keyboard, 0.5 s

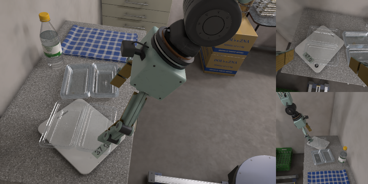R -35 449 343, -50 87 3, 6 0 100, 176. Camera 575, 7 73 68, 100 -9 0

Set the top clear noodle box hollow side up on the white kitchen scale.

> d5 r8 j1
